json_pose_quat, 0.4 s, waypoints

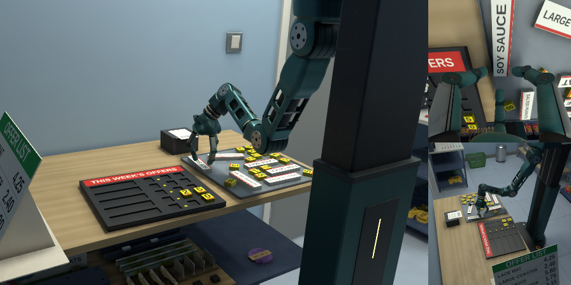R 527 17 839, -1 0 -100, -59 -81 0, 52, tips 0 -34 153, 30 17 153, -29 17 153. Base. Camera -674 781 1377, 79 -52 -32, -54 -84 5
{"arm": {"position": [0.527, 0.017, 0.839], "rotation": [0.001, -0.951, 0.309, 0.003], "gripper": 0.052, "thumb": [0.000, -0.034, 0.153], "index": [0.030, 0.017, 0.153], "middle": [-0.029, 0.017, 0.153]}, "base": [0.000, 0.000, 0.000]}

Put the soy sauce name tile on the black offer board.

{"arm": {"position": [0.535, 0.011, 0.825], "rotation": [0.001, -0.950, 0.313, 0.002], "gripper": 0.051}, "base": [0.000, 0.000, 0.001]}
